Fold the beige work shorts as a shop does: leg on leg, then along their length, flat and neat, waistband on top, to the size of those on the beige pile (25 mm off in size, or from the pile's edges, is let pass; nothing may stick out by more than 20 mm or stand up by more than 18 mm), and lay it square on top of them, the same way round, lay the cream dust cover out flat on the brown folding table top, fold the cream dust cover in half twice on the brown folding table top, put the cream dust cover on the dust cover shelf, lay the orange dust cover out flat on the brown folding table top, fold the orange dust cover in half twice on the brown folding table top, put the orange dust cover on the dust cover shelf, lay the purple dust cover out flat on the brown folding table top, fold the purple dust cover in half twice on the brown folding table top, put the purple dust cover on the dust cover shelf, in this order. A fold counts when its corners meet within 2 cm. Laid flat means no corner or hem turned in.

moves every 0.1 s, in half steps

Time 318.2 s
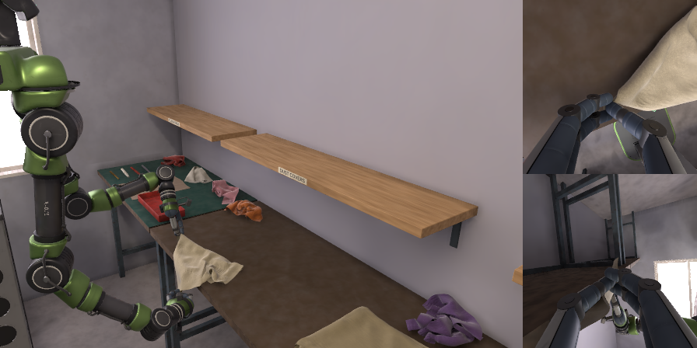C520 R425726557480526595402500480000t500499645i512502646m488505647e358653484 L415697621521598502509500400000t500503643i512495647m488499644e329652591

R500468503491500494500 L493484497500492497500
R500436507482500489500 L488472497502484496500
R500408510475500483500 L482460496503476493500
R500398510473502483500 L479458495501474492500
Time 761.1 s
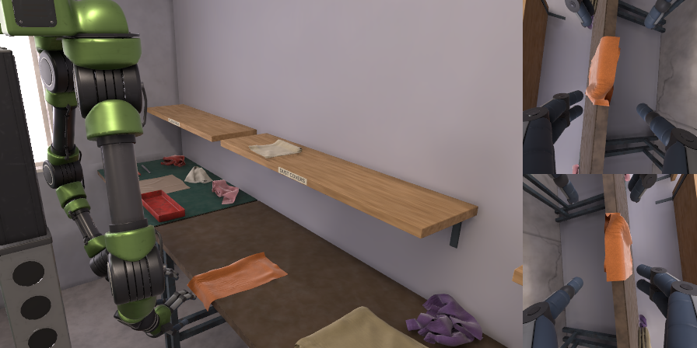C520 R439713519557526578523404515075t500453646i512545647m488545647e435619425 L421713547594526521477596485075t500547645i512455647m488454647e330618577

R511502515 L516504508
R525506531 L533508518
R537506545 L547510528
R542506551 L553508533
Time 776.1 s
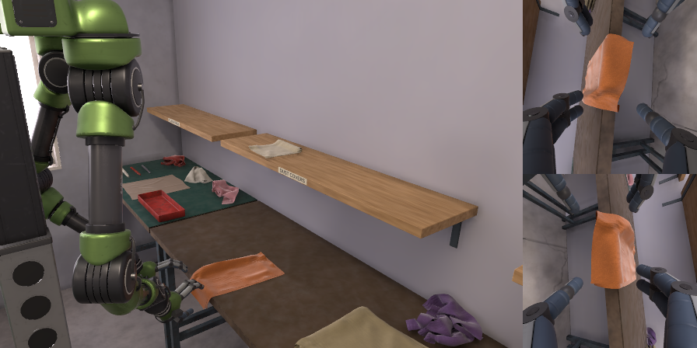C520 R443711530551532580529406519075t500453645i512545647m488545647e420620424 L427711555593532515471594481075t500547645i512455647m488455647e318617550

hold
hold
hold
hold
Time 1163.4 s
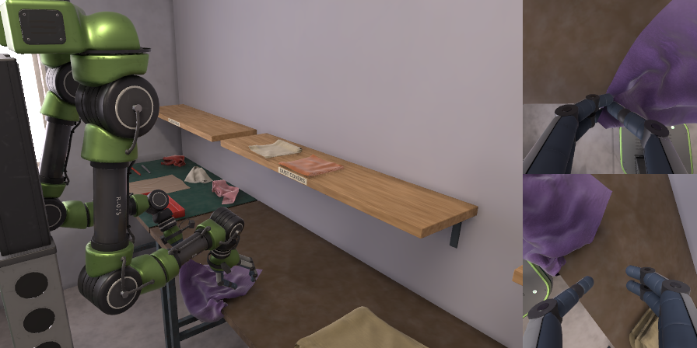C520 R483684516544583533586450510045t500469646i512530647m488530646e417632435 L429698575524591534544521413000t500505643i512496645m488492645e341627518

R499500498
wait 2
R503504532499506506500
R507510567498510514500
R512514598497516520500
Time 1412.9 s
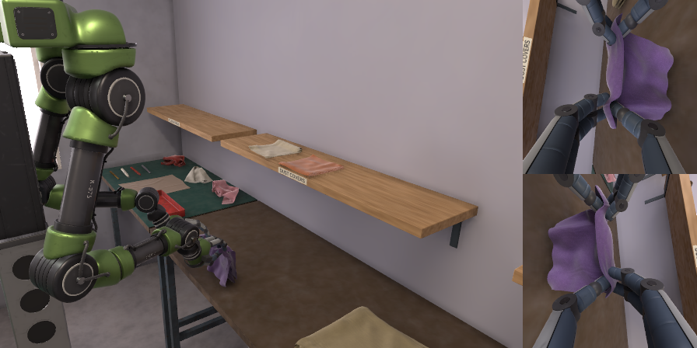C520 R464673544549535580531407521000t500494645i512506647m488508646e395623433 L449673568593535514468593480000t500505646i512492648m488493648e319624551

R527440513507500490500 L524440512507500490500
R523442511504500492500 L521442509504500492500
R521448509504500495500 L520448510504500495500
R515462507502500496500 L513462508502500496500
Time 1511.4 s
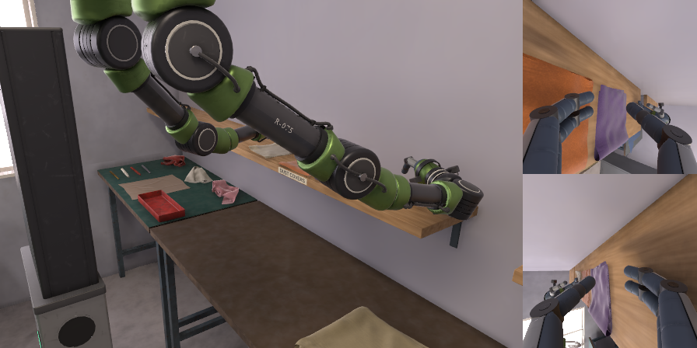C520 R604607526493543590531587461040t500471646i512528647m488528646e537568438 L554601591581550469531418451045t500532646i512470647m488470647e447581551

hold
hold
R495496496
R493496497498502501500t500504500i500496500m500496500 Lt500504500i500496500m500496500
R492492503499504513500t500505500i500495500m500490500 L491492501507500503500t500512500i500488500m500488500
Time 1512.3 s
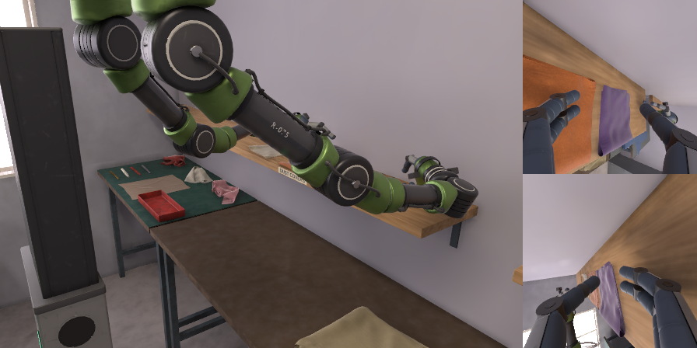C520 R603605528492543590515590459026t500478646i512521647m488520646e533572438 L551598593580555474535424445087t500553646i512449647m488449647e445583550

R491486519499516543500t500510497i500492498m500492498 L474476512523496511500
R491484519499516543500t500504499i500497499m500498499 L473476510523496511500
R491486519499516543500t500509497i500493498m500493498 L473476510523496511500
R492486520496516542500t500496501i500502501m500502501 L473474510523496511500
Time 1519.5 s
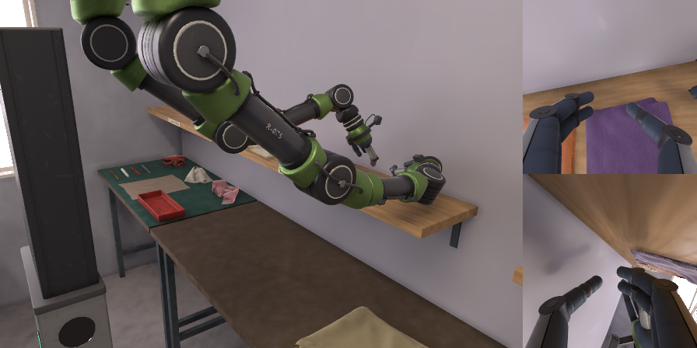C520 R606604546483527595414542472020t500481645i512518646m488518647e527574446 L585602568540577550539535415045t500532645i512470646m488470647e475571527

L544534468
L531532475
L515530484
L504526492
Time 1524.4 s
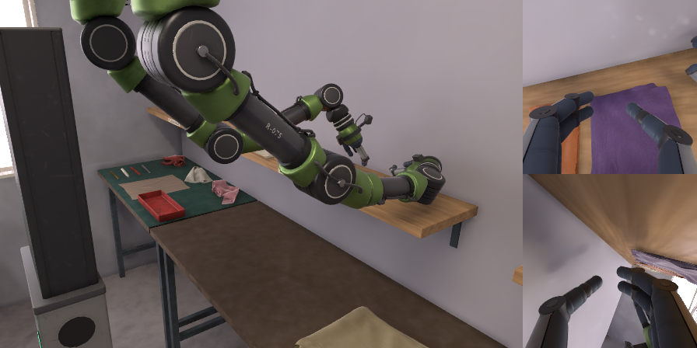C520 R606604547483527595414542472020t500481645i512518646m488518647e527574446 L576601566540577549539534415045t500532645i512470646m488470647e469578525

hold
hold
R495488494495494489500t500491500i500509500m500509500 L493502510499498498500t500495500i500505500m500505500
R496480491489490478500t500483500i500517500m500517500 L487504519496498498500
R496472488483484470500t500477500i500523500m500523500 L484506529496496498500t500495500i500505500m500505500
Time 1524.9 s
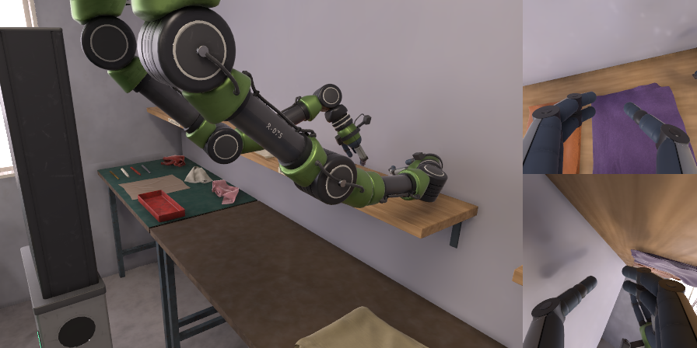C520 R606603546482531593418547468043t500470645i512529647m488529647e527574445 L575601568540577549540533415037t500528645i512474646m488474647e468579525

R496470488482482469500m500518500 L482508530495496496500t500498500i500501500m500502500
R496470488481482467500 L483508532495498496500t500493498i500505499m500505499
R496470488481482467500 L483510532493498497500t500498500i500502500m500502500
R496470488480482465500 L485510533493498497500t500493499i500506499m500506499
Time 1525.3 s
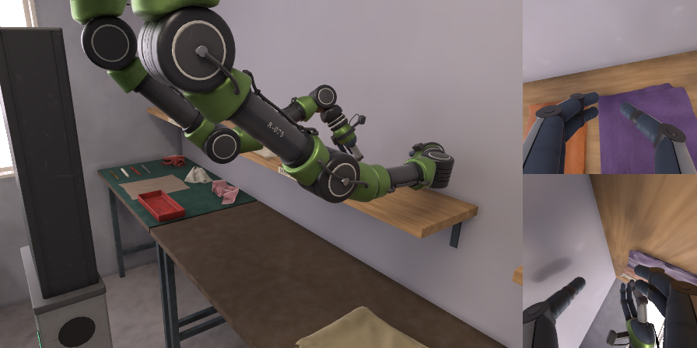C520 R606599544480544588430557456069t500457645i512542646m488543647e529573445 L573603573541578547542530414029t500523645i512477646m488477646e466579528

R496470488480482465500 L484508529493496497500t500502501i500499500m500499500
R494478492481480464500 L486506522
R492486496481480464500 L491502511
R492492499480480462500 Li500499501
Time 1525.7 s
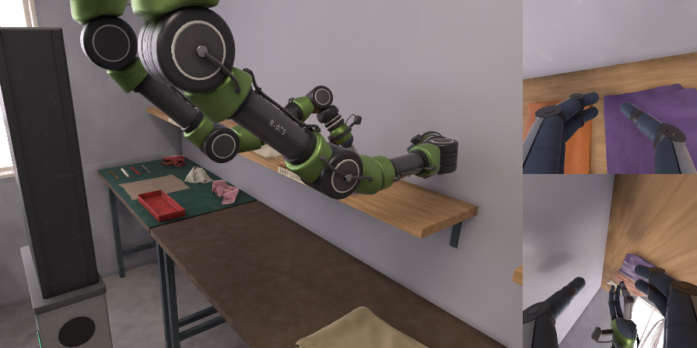C520 R605596543481556580447563443069t500456645i512542646m488543647e530571445 L572604576541579546543528414031t500524645i512476646m488476646e465579530

R490496500479480464500
R490498503479480464500
R490498503480480462500
R490498503479480461500
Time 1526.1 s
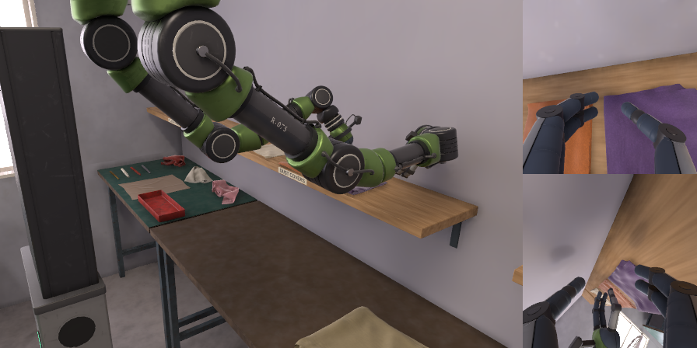C520 R604597543485569571467565431069t500456645i512542646m488543647e531569447 L572604576541579546543528414031t500525645i512476647m488476646e465579530

R490498503479480461500
R490498503477480462500
R490498503479480464500
R490498503479480464500
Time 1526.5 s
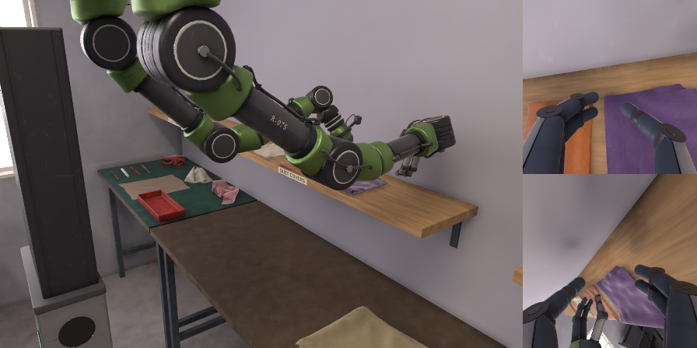C520 R603597544493579561488560421069t500456645i512542646m488543647e531568449 L572604576541579546543528414031t500525645i512476647m488476646e465579530

R490498503480480462500
R490498503479478461500
R490498503479480461500
R491500504477480462500
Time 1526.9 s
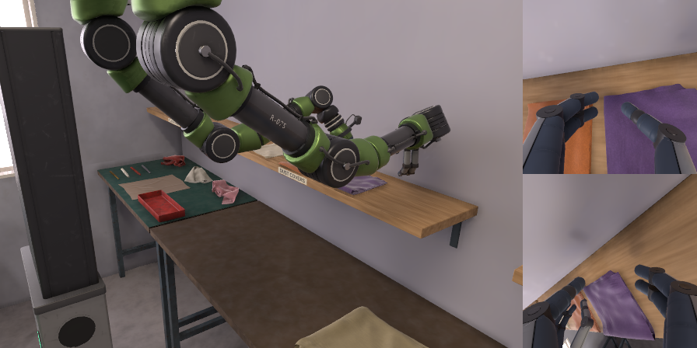C520 R603598544504585552509551415069t500456645i512542646m488543647e530568451 L572604576541579546543528414031t500525645i512476647m488476646e465579530

R488500504479480464500
R490500503479480464500
R490500503479480464500
R490500503480480462500
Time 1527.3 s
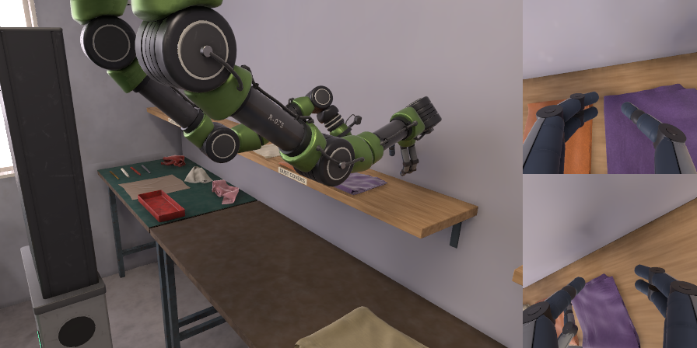C520 R602598545517589543528537411069t500456645i512542646m488543647e528568454 L572604576541579546543528414031t500525645i512476647m488476646e465579530

R490502503480480462500
R489506505480480462500 L500500500
R489512508479480464500 L501504502
R490518510480482465500 L502506503
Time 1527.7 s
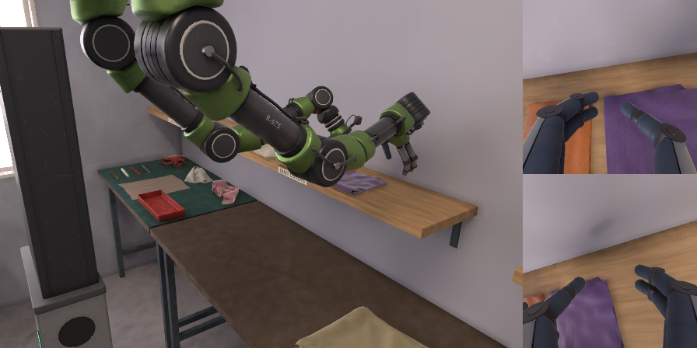C520 R601599545530588535543520412069t500456645i512542646m488543647e525569456 L572605576541579546543528414031t500525645i512476647m488476646e465579530

R491520511480482465500 L502506503
R491520511481482467500 L504508505
R491520511481482467500 L504508505
R489520513481482467500 L504508505
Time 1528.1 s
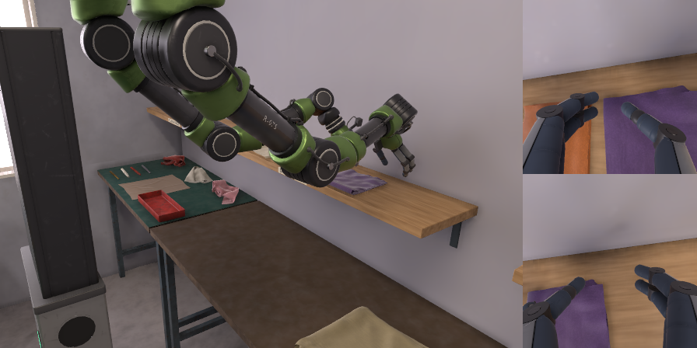C520 R600603547543585530554502416069t500456645i512542646m488543647e522570458 L573606577541579546543528414031t500525645i512476647m488476646e466579530

R491520511481482464500 L502506503
R491520511481482464500 L502506503
R490522510483482466500 L502508503
R492524506487488475500 L501512502
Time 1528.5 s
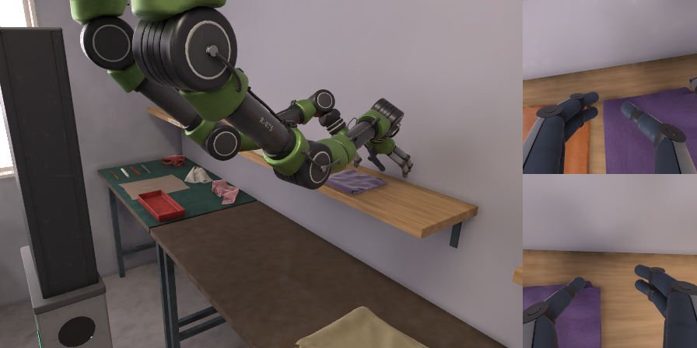C520 R599607549556579526560483422069t500456645i512542646m488543647e518572460 L574608578541579546543528414031t500525645i512476647m488476646e466578531

R494526502 L500516500
R497528500 L499518498
R499528498 L499520498
R498526497
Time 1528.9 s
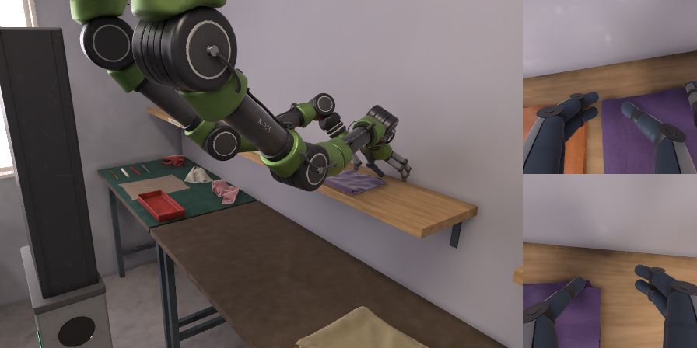C520 R599611550559577526561479424069t500456645i512542646m488543647e517573460 L574611578541579546543528414031t500525645i512476647m488476646e466578531

R498520497
R496516498
R496514498 L496500498
L496504498
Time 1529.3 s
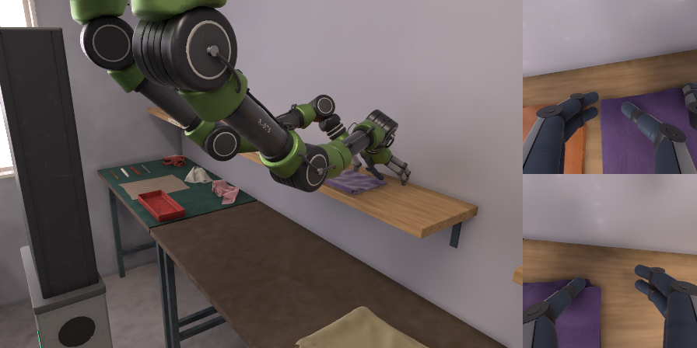C520 R599614550559577526561479423069t500457645i512542646m488543647e516574460 L574611578541579546543528414031t500525645i512476647m488476646e466578531

R498506497 L496508498
R499506496 L499512498
R501506494t500498501 L499514498
hold
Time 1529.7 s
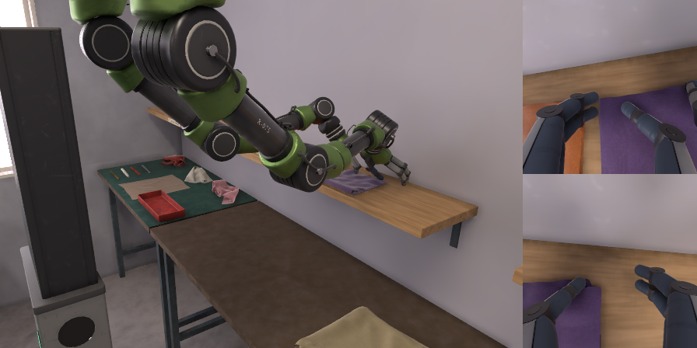C520 R599614550558577526561480423069t500457645i512542646m488543647e516574460 L574613578541579546543528414031t500525645i512476647m488476646e466578531

hold
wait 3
L497502500
Rt500498500 L496502501t500501501
L492500503t500502501
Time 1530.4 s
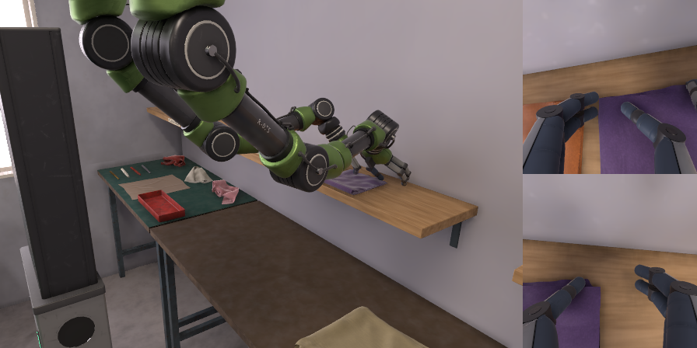C520 R600614550558577527561480423070t500456646i512542646m488543647e517574460 L573614578541579546543527414031t500524645i512476647m488476646e466579531

L491500504
L490502503
L490502503
Rt500499500 L490502503t500501500
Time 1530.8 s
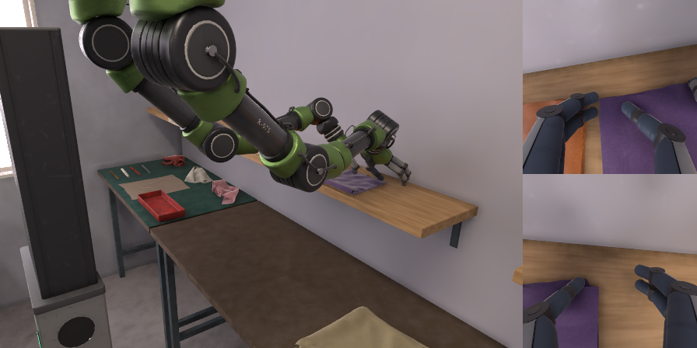C520 R600614549558577527561480423070t500456646i512542646m488543647e517574460 L572614579541579546543527414032t500525646i512476647m488476646e465579531

L491502504
hold
hold
hold
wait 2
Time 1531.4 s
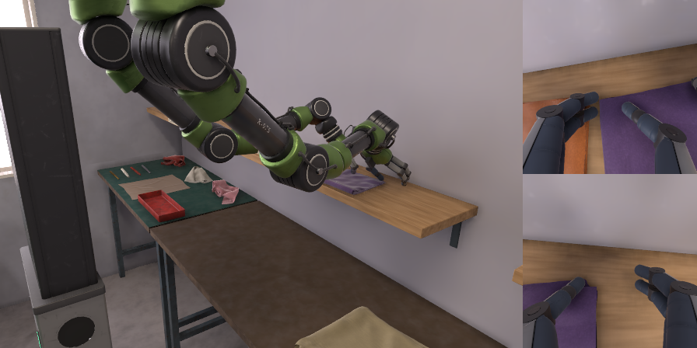C520 R600614550558577527561480423070t500456645i512542646m488543647e517574460 L571614579541579546543527414032t500526646i512476647m488476646e464580531

R499508496
R501508494 L496500498
hold
L497500500
L496500501t500500499
hold
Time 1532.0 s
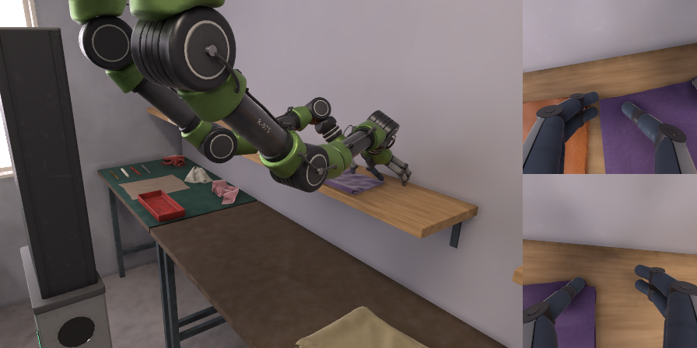C520 R600614549558577527561480423071t500455645i512542646m488543647e517574460 L571614580541579546543527414032t500526645i512476647m488476646e464580531

L494500502
L494498502
Rt500500501 Lt500500501
L496498501
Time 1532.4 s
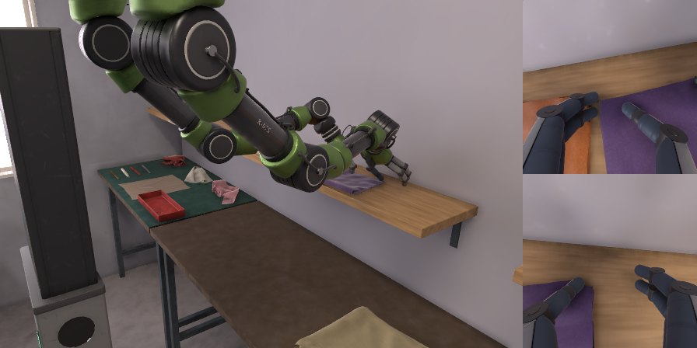C520 R600614549558577527561480423071t500455645i512542646m488543647e517574460 L570614580541579546543528414032t500526645i512476647m488476646e464580531

Lt500499501
hold
hold
Rt500501500
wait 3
L502500499
L503500498
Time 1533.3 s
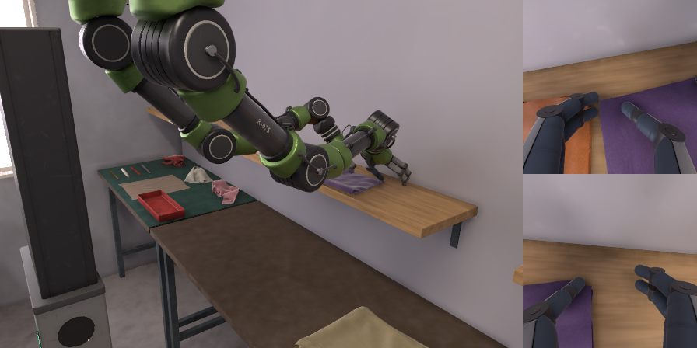C520 R600614550558577527561481423070t500456646i512542646m488543647e517574460 L570613580541579546543528414032t500525646i512476647m488476646e463580531

hold
hold
Lt500501500
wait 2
R501498494t500500499 L500502497
R501488494
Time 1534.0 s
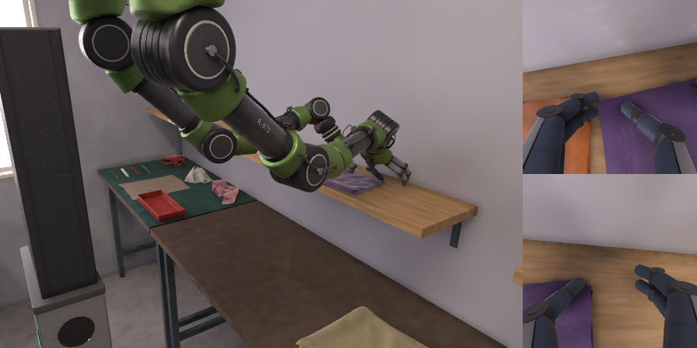C520 R600614549558577527561480423070t500456645i512542646m488543647e517574460 L571614580541579546543528414031t500524646i512476647m488476646e464580531

R501478494t500501500 L499504498t500501500
R496468495 L499504498t500502500
R485466489 L502502499
R470466482 L506502501t500503500
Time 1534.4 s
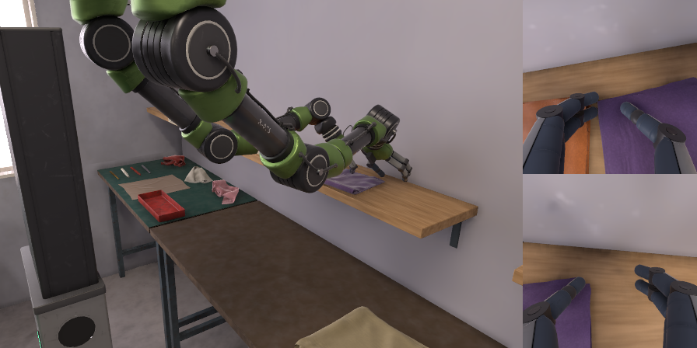C520 R599609548558577526561479423069t500456645i512542646m488543647e516574460 L571614580541579546543527414031t500524645i512476647m488476646e464580531

R461468477t500499500 L508502501
R461468477 L511502502
R469476481 L511502502t500503501
L511502502
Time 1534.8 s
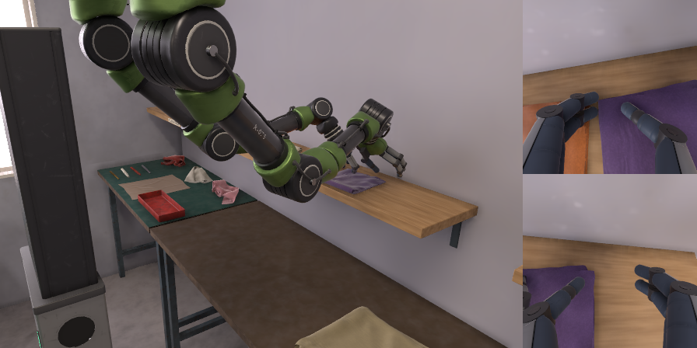C520 R594605545559577526561479423070t500456645i512542646m488543647e513579457 L573614581541579546543527414031t500524645i512476647m488476646e465579531

L512502503
L511502502
L508502501
Lt500503502
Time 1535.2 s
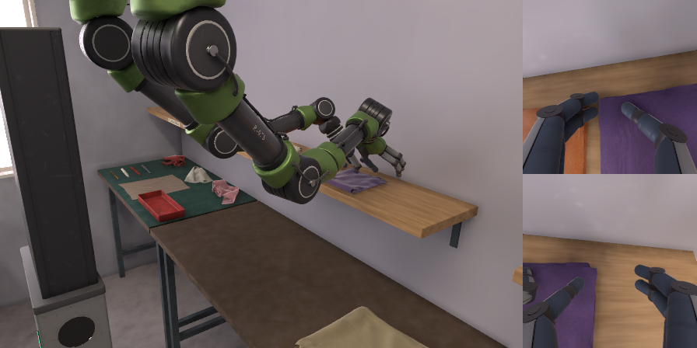C520 R593605545558577526561479423070t500456645i512542646m488543647e512579457 L575614581541579546543527414032t500525645i512476647m488476646e467577532

hold
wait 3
Lt500504501
R500500500
R501500502
